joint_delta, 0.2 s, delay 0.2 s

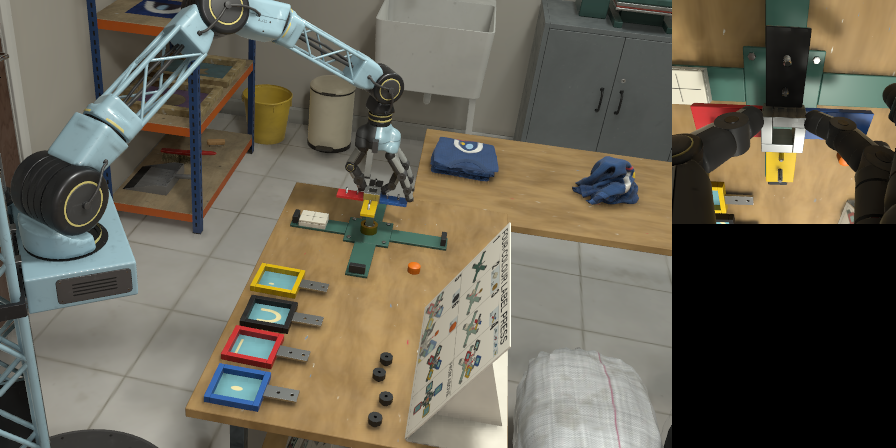R joints -32 53 -31 76 27 59 31, 843 194 139, 0 -3 -100, 83 -55 2, 35, tips 0 -30 175, 30 94 176, 0 28 177, -30 97 176. Torso joints 544. Base. Camera -28 -1409 1117, 37 77 -52, 92 -39 7

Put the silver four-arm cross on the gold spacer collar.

R503514507505504481498485t500529488i500501500m500455478r500500500 B500500500
